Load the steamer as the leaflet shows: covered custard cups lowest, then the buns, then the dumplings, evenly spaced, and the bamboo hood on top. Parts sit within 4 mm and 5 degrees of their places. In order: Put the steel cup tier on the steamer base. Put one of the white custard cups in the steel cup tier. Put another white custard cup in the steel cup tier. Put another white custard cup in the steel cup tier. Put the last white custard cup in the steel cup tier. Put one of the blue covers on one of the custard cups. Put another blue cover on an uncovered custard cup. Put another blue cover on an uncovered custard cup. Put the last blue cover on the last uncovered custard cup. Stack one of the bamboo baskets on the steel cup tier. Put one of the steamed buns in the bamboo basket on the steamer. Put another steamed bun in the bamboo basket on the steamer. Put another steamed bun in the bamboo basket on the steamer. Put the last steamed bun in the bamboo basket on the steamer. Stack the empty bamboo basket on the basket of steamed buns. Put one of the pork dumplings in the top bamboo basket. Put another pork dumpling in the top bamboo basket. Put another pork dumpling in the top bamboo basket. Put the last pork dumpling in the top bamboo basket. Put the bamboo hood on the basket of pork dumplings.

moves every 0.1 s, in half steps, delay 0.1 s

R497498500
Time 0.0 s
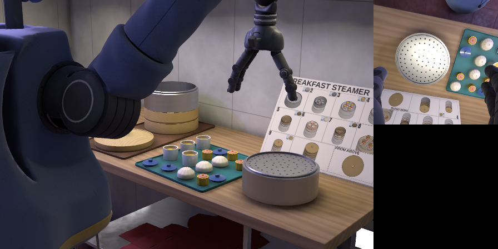C516 R552576615500600501419500559153t500408677i515590678m485590678e543454507

R497502500
R497510500e503516500
R496524498e502532499
R496536498e504544499
R497546500e508548501
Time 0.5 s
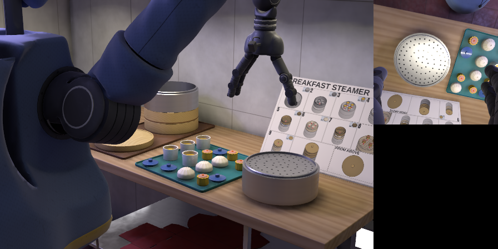C516 R552580615500600501419500559153t500408677i515590678m485590678e543457507

R497548500e508548504
R496546501e507546502
R496536501e504544499
R497534500e503544498
R497538500e504546499
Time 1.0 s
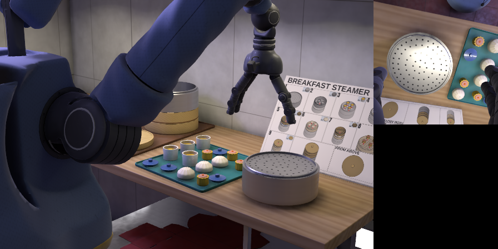C516 R552593615500600501419500559153t500408677i515590678m485590678e543469508

R497540500e506546501
R497538500e503544500
R497536500e503544500
R497538500e504546499
R497540500e504546499
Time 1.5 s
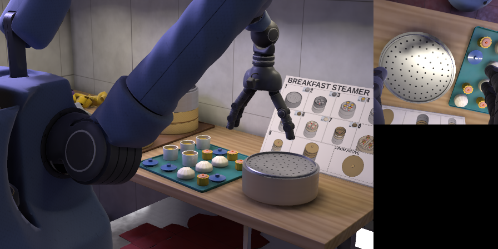C516 R552604615500600501419500559153t500408677i515590678m485590678e543480508

R497538500e503544500
R497526500e499540498
R497514500e498528497
Re502512499
hold
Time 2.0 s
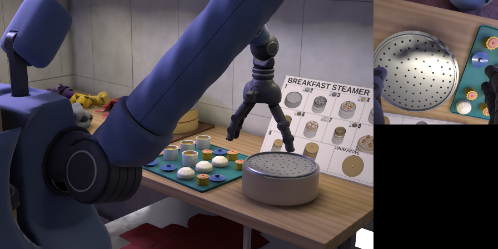C516 R553612615500600501419500559153t500408677i515590678m485590678e542490507

hold
hold
R497498500
R499496496 B500501501
R505496484500502500500 B501503504
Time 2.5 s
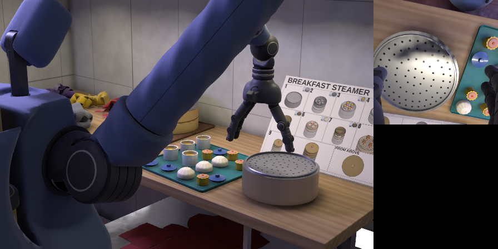C516 R552612615500600501419500559153t500408677i515590678m485590678e543490507

R515498471500504500500 B501505508
R523498460500506500500 B501508512
R525496454499506498500 B502510515
R526496451499506498500 B502511516
R526498454499506498500 B502511515
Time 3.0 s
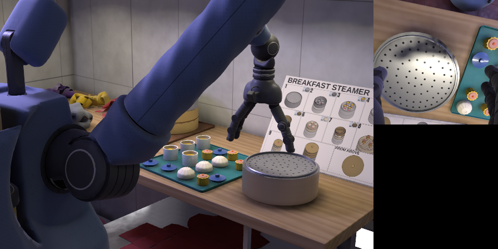C516 R553612614500600501419500559153t500408677i515590678m485590678e542492506

R524498457 B502509513
R516496470500504500500 B502507509
R508498483 B501504505
R502498492
R500498493499500498500 B500501502
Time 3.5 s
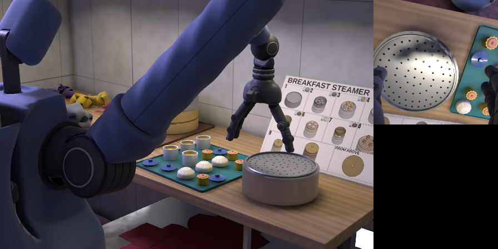C516 R552612615500600501419499559153t500408677i515590678m485590678e542494506

R502498492 B500502503
R504496488499502498500 B500502503
R508496483 B501503505
R512498478500502500500 B501505507
R513498475500504500500 B501506507
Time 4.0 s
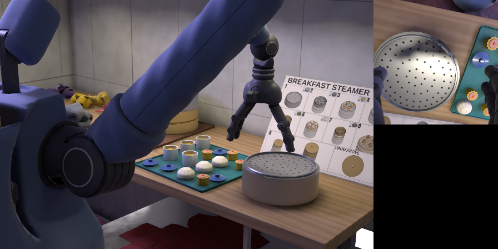C516 R553612614501600501419500559153t500408677i515590678m485590678e541494506

R512496471500504500500 B501506508
R517496466500504500500 B501506510
R520498464500504500500 B502507511
R521498462499504498500 B502508512
R521498460499506498500 B502509513
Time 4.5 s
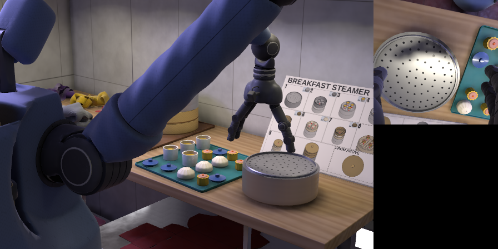C516 R553612614500600501419499559153t500408677i515590678m485590678e541497505

R523496457499506498500 B502510513
R525496454499506498500 B502510514
R525496454500506500500 B502510515
R528498451500506500500 B502510515
R528498449497506499500 B502510515
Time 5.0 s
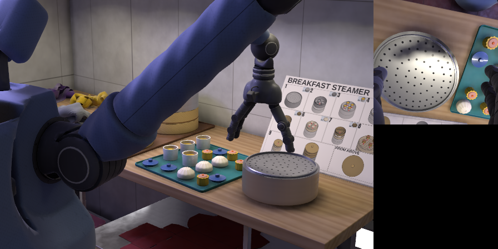C516 R553612614500600502419499559153t500408677i515590678m485590678e539501505

R527496451497506499500 B502511515
R527496451499506498500 B502511515
R528496451499506498500 B502510515
R527498450499506498500 B502510515
R526498451499506498500 B502510514
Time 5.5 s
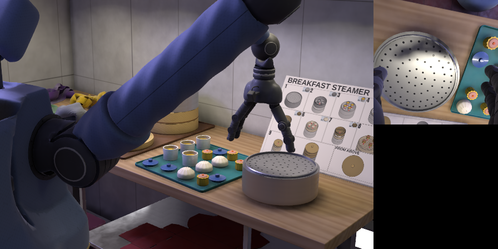C516 R553612614500600501419499559153t500408677i515590678m485590678e537506505

R524496455497506499500 B502510514
R523496456497506499500 B502510514
R522496459499506498500 B501509513
R522498459499504498500 B501509512
R521498460500504500500 B502508512
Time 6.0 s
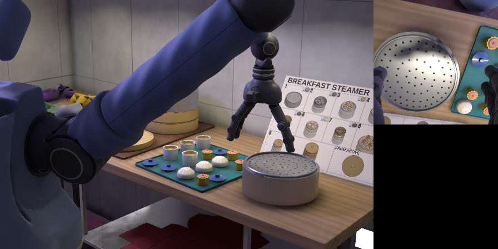C516 R553612614501600501419500559153t500408677i515590678m485590678e533509505

R518496468498504501500 B502507511
R517498470497504499500 B501507509
R513498472499504498500 B501506508
R510496475 B501505507
R510496480500502500500 B501504506
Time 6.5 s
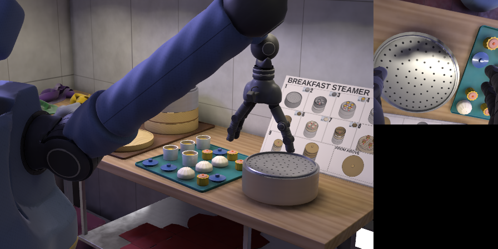C516 R553612614500600501419499559153t500408677i515590678m485590678e530512506

R508498485 B501503505
R505496490499502498500 B500502504
R502496493 B500502502
hold
hold
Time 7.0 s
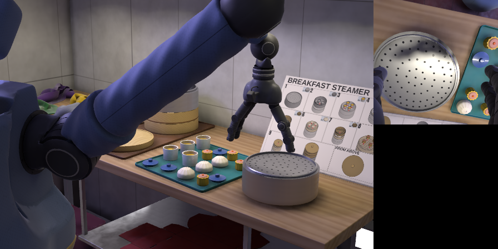C516 R553612614501600501419500559153t500408677i515590678m485590678e529512506

hold
hold
hold
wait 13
E502500
E514504
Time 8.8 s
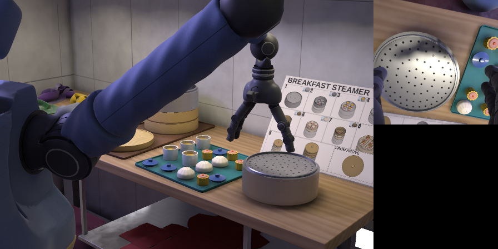C516 R553612614501600501419500559153t500408677i515590678m485590678e528512506

E537512
E568522
E599531
E626539
E645545
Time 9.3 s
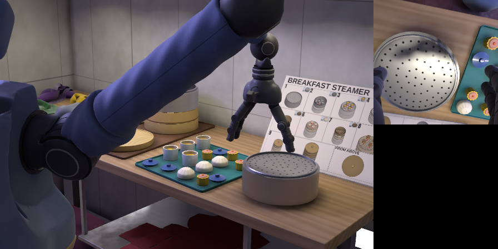C516 R553612614501600501419500559153t500408677i515590678m485590678e528512506

E656549
E658549
E651547
E635542
E611535
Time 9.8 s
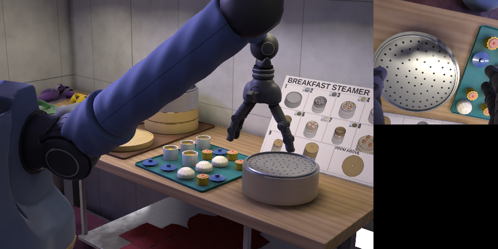C516 R553612614501600501419500559153t500408677i515590678m485590678e528512506

E581525
E548515
hold
hold
hold
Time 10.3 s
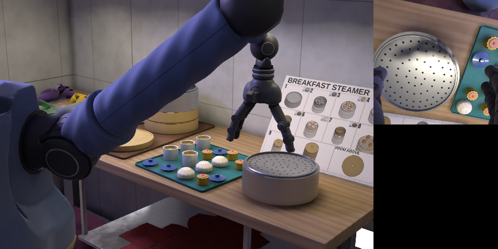C516 R553612614501600501419500559153t500408677i515590678m485590678e528512506

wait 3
E499499
E489496
E469490
E443482
E415473
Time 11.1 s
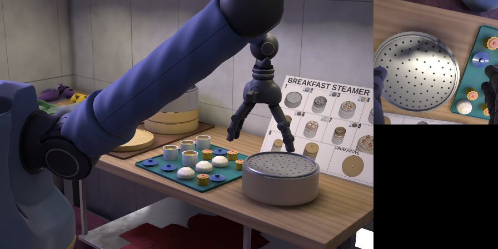C516 R553612614501600501419500559153t500408677i515590678m485590678e528512506

E390465
E367458
E350452
E336448
E329446
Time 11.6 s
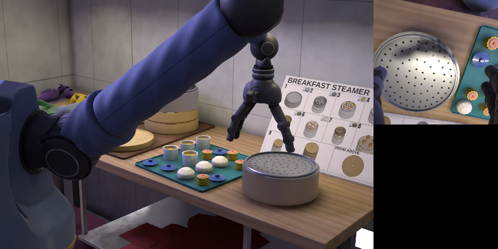C516 R553612614501600501419500559153t500408677i515590678m485590678e528512506

E327445
E331446
E340449
E355454
E374460
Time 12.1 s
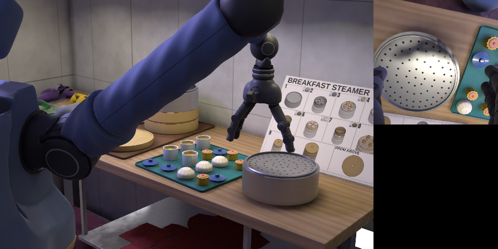C516 R553612614501600501419500559153t500408677i515590678m485590678e528512506

E398468
E425477
E455486
hold
hold
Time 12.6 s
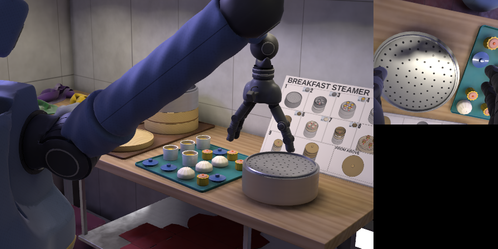C516 R553612614501600501419500559153t500408677i515590678m485590678e528512506

hold
hold
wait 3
B503506498
B510518493
B517530487
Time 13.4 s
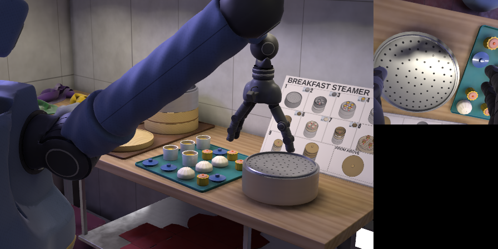C516 R553613614501600501419500559153t500408677i515590678m485590678e527512507

B523540483
B526546481
B525546481
B523541484
B518531488
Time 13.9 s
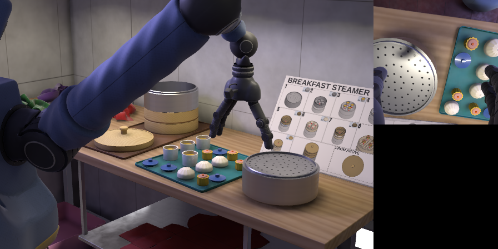C516 R540612620501600501423500563153t500408677i515590678m485590678e507512515

B510518493
hold
hold
hold
hold
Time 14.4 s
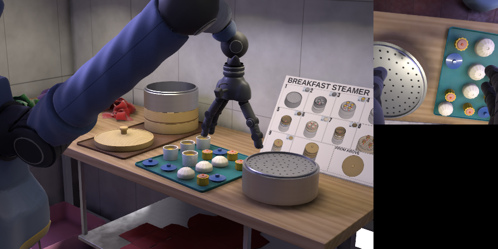C516 R534613623501600501425500566153t500408677i515590678m485590678e500512518

hold
hold
hold
R499488497e492490502
R502476497e475470506
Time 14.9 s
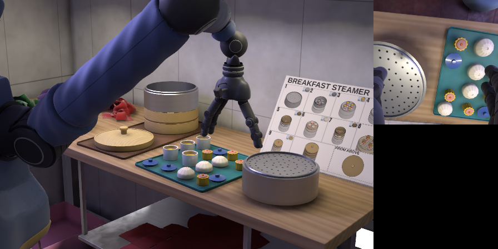C516 R533612624501600501425500566153t500408677i515590678m485590678e499512519

R512464488e459456506
R526458476e463466499
R547464460
R563480449
R568498448
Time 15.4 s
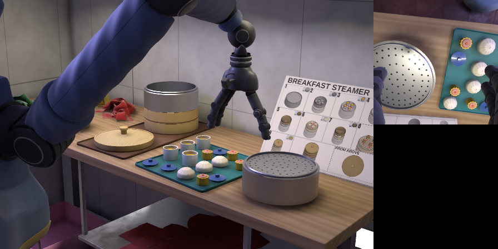C516 R540604619501600501424500566153t500408677i515590678m485590678e491503519

R563510454497500501500
R550514460
R537514469
R525510478
R515506486
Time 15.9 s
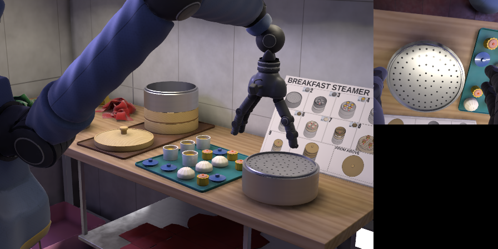C516 R556607607499600500424499566153t500408677i515590678m485590678e492505517

R506502494
hold
hold
hold
hold
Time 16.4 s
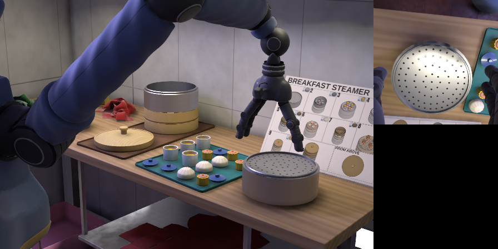C516 R558608605500600500425500566153t500408677i515590678m485590678e492506517

hold
R496494500
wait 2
R497496498
hold
R497494498t500503500i500497500m500497500
R496484502t500505500i500495500m500495500
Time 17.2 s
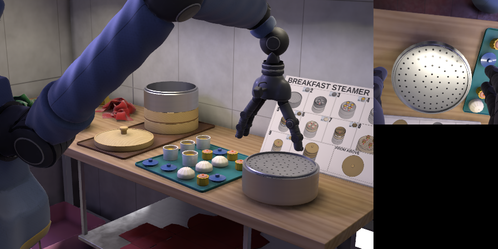C516 R558608605500600500425500566153t500408677i515590678m485590678e492505517

R493472508
R485456526t500504500i500496500m500496500
R474448547502498501500t500501500i500499500m500499500
R464450572504494500500t500508503i500494502m500494502e501478538
R458460587504492500500t500501500i500499500m500499500
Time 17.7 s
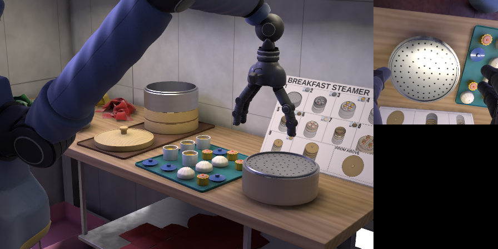C516 R554598613500600501424499565147t500414677i515584679m485584679e490501521

R455470592506490501500t500508502i500494501m500494501
R454480596506490501500t500498498i500501499m500501499
R454488596509488501500t500502500i500498500m500498500
R453492598509486501500t500496498i500503499m500503499
R452498597509486501500
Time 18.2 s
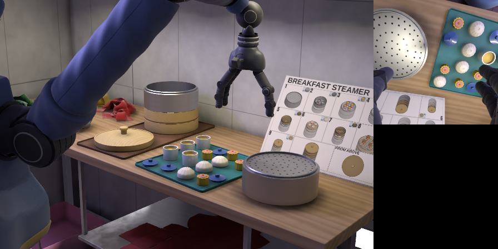C516 R542593639500600505418497557139t500419678i515580679m485580679e493497533

R451502599511486502500
R453504598511486502500
R453504598512484500500
R452504600512484500500e537522548
R453504598512484500500e547534549
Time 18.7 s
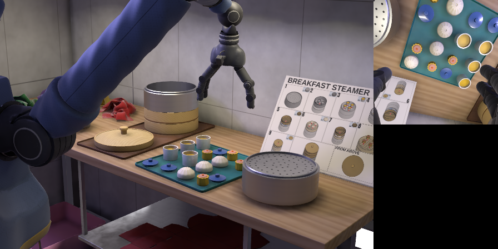C516 R530594667499599512411493544144t500416676i515582678m485582678e499498547

R455502599512484500500e541528552
R455502599512484500500
R455502599513484498500
R453502598513482498500
R453500598513482498500
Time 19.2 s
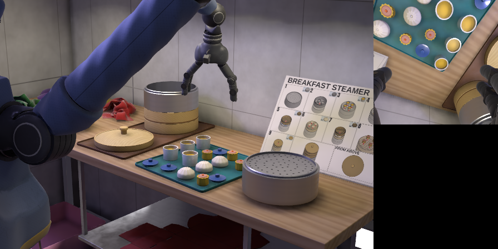C516 R518596694497598520405491530144t500416676i515582678m485582678e505500564

R455500599513484498500e520516563
R455502599513484498500e531530565
R456504597513484498500e523524567
R457502600514486497500e519524570
R452500600512486496500e521530573
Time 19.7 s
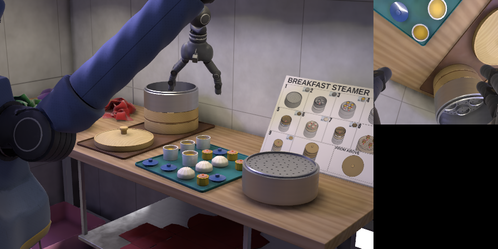C516 R506597722496596527401492514144t500416676i515582678m485582678e507501584

R455502599511486497500e521536578
R455504599511486497500e518536579
R455504599511488497500e515536581
R453502598511488497500e509536582
R453504598509488496500e504538584
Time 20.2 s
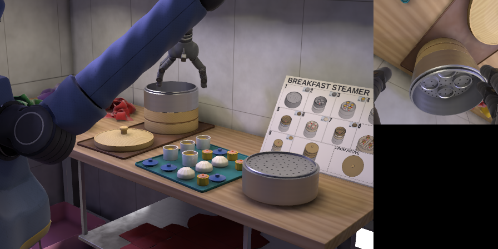C516 R495598747495594533400494502144t500416676i515582678m485582678e510508607

R454504596509490496500e501540584
R459502585508492498500e493528575
R466500568e486516559
R475498550505496499500e494520545
R482498534e508530533
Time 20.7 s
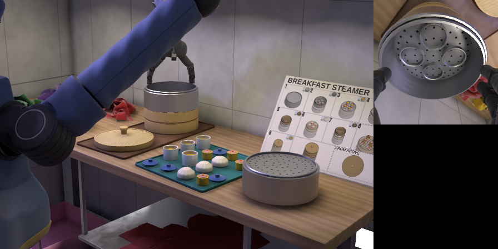C516 R483600772494592538400496494144t500416676i515582678m485582678e506513628

R491500515e512526519
R497498505e509516508
hold
hold
R503500499
